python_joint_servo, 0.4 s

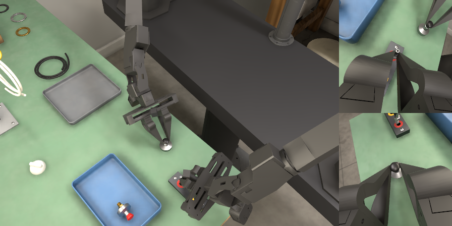R joints 53 44 79 54 27 105, 376 77 30, 7 71 -71, 100 -9 1, 16. L joints 22 20 119 65 36 79, 412 209 40, 12 -63 -77, -95 -31 11, 5. Camera 626 416 706, -37 -47 -80, -79 61 1
right.servo_j([0.929, 0.763, 1.376, 0.940, 0.468, 1.837])
right.gripper.move(0.016)
left.servo_j([0.386, 0.342, 2.079, 1.135, 0.634, 1.388])
left.gripper.move(0.005)

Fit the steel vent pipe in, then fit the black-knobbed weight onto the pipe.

right.servo_j([0.936, 0.739, 1.360, 0.830, 0.493, 1.978])
right.gripper.move(0.006)
left.servo_j([0.388, 0.357, 2.078, 1.158, 0.623, 1.361])
left.gripper.move(0.000)
